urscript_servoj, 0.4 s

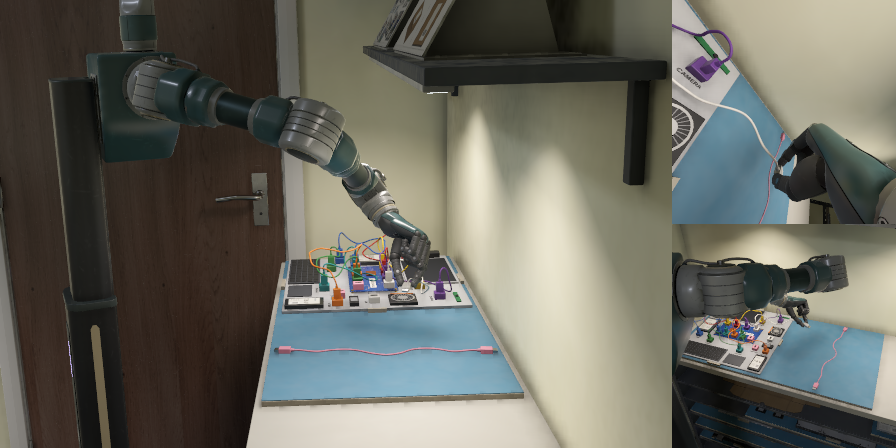R joints 73 53 -107 98 35 -97 84, 487 -372 107, -36 -48 -80, 79 -62 2, 4, tips 15 33 125, 16 59 126, 6 45 63, -10 43 56, -22 42 51. Torso joints 854. Camera -222 -1780 593, 36 91 -23, 93 -37 -3
servoj([1.2814, 0.9216, -1.8638, 1.7073, 0.6135, -1.6853, 1.4659])
rq_move(245)
set_thumb([0.015, 0.033, 0.125])
set_index([0.016, 0.059, 0.126])
set_middle([0.006, 0.045, 0.063])
set_ring([-0.010, 0.043, 0.056])
set_little([-0.022, 0.042, 0.051])
set_torso([0.854])

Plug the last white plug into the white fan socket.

servoj([1.2747, 1.0907, -1.7931, 1.9397, 0.5537, -1.4955, 1.5698])
rq_move(255)
set_thumb([0.016, 0.044, 0.122])
set_index([0.017, 0.049, 0.123])
set_ring([-0.010, 0.042, 0.056])
set_little([-0.022, 0.041, 0.051])
